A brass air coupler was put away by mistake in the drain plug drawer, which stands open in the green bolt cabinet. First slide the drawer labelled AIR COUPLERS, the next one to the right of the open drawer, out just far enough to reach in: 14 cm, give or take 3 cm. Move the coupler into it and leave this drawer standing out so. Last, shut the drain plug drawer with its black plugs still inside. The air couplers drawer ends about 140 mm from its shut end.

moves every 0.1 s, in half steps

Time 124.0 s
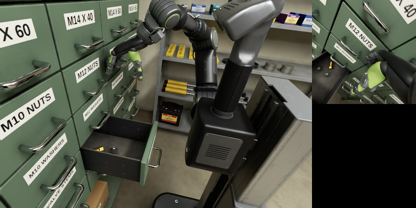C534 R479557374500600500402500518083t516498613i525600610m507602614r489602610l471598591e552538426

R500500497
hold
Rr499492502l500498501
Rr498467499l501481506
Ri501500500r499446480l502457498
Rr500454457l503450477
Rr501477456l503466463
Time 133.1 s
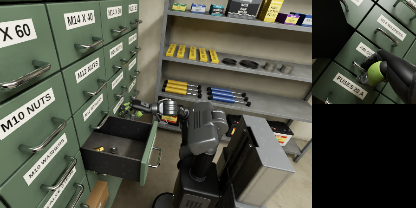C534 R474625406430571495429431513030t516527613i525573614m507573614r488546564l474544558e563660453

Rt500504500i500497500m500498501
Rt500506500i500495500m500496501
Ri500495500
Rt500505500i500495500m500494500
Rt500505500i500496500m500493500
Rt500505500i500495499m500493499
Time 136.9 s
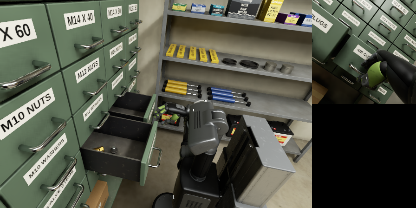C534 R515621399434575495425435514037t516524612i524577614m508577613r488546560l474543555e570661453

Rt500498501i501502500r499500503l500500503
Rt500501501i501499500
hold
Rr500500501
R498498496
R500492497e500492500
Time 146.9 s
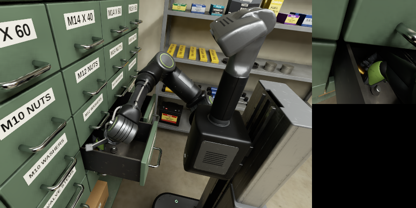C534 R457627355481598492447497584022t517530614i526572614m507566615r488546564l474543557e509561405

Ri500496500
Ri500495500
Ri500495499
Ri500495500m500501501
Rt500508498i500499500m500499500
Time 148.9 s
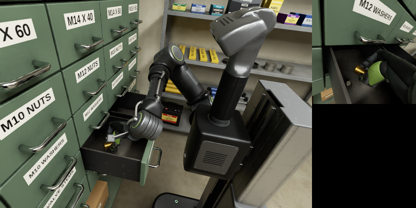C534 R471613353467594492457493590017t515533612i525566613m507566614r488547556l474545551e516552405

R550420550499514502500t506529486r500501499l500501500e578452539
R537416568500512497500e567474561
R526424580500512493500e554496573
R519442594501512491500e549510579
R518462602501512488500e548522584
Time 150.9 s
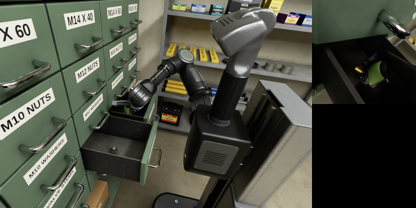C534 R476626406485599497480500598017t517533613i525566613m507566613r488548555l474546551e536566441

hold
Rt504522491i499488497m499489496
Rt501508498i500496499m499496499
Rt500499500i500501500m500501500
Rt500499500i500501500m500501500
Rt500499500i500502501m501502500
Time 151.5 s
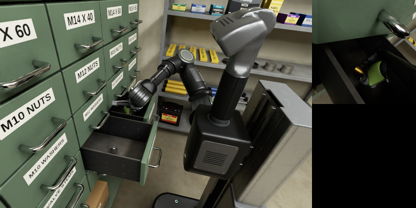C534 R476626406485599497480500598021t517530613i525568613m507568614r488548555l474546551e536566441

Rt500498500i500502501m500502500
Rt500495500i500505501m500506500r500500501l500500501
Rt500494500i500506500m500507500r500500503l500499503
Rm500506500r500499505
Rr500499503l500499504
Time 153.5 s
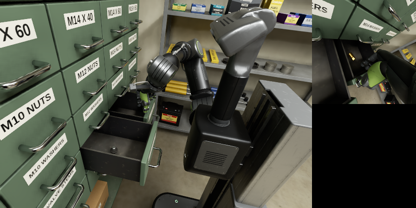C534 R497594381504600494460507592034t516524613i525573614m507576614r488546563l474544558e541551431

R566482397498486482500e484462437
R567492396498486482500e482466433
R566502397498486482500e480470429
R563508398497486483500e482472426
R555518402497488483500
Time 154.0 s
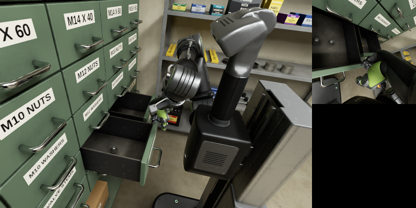C534 R512593356518598495451513586034t516524613i525573614m507576614r488546563l474544558e537543414

R547528411497488483500
R532538424497490488500
R520544441497492490500
R507544459497494493500e478504462
R500540473e479508475
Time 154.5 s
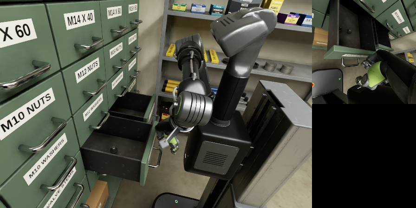C534 R518602341527596496447518582034t516524613i525573614m507576614r488546563l474544558e533540399

R493534485e482508487
R487528493e487506493
R480518500499498502500
R472510505499496504500
R463506508499492512500
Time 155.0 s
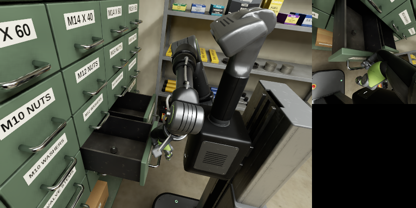C534 R514607341525597496445518581034t516524613i525573614m507576614r488546563l474544558e530542397

R451508509502490518500
R442510513501486526500
R436512513502484531500e504498508
R438514515503482534500
R441514514504482535500
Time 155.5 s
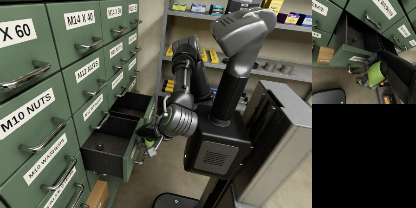C534 R499610345503600500433502574034t516524613i525573614m507576614r488546563l474544558e531541399

R442514513507482535500e509496501
R443514514507482535500e496502502
R445516512508482533500e486508502
R443518514508482533500e488504499
R445516512510482534500e497500490
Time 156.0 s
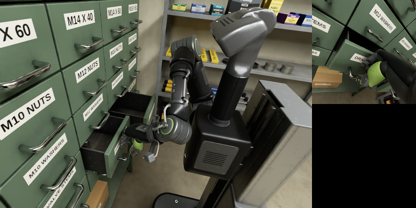C534 R485614348475597505425477562034t516524613i525573614m507576614r488546563l474544558e530542399

R445516512511482533500e491504491
R445514512511484530500e479512495
R445514512509486526500e477512494
R446510513506490522500e485506490
R451508509507492517500i501504500e492504487
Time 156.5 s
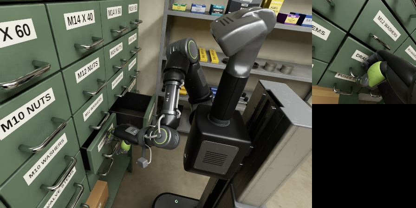C534 R471617352454588509425456550034t516524613i525573614m507576614r488546563l474544558e526543397

R461504506505496511500
R472502505
R483498503
hold
Ri500502500
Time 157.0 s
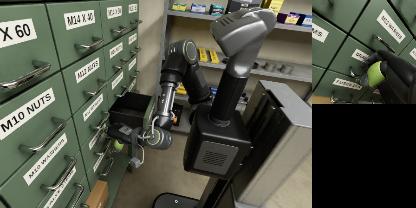C534 R466617353451587509426453549034t516524613i526574614m507576614r488546563l474544558e525544396

hold
hold
R517492497497504493500t500495500i500507500m500505500
R535484493495506487500t500489500i500512499m500511500
R553472488492510480500t500484500i500517498m499516500
R562466485490514476500t500487500
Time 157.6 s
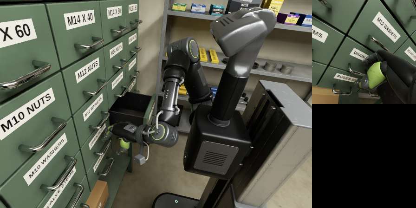C534 R473614351459591508425462554057t516513613i525585613m507588614r488546563l474544558e527543399

R566464483490516473500e510498520
R563466484491514474500t500496500m500503500e506500516
R554472487492510477500
R539480491496508482500
R523490495498506489500
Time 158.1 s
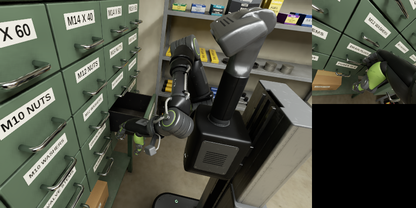C534 R486608348477597504425479563068t516507613i525590613m507593614r488546563l474544558e530543402

hold
R501498498
hold
hold
hold
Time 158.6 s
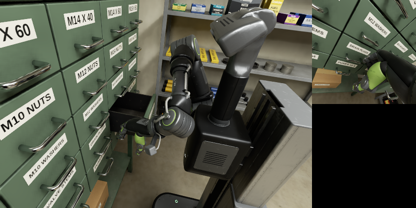C534 R487607348478597505426480564068t516507613i525590613m507593614r488546563l474544558e530542402

hold
hold
hold
hold
hold
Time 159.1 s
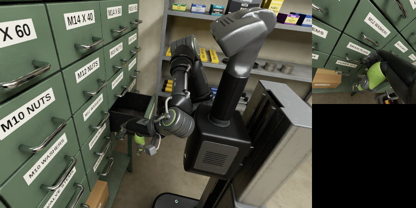C534 R487607348478597505426480564068t516507613i525590613m507593614r488546563l474544558e530542402

done
